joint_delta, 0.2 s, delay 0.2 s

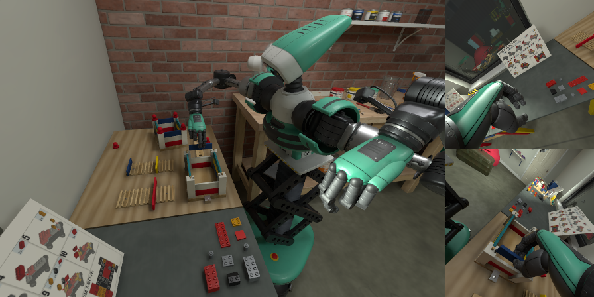R joints 108 74 -98 125 114 -54 -38, 411 -146 906, 1 5 -100, 17 98 5, 3, tips 15 39 123, 24 57 125, 6 57 125, -10 42 56, -22 41 51. L joints 116 112 -62 116 101 -92 6, 336 476 1108, 0 0 -100, -100 1 0, 16, tips 15 -31 124, 24 -62 125, 6 -62 125, -10 -40 66, -22 -39 60. Torso joints 185. Base. Camera 651 649 1385, -34 -78 -52, -92 38 3

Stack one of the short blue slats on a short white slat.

R485515499506504526474497t500514495i498493497m500492496r500500500l500500500 L500500500500500500500501t500500500i500501500m500500500r500500500l500500500
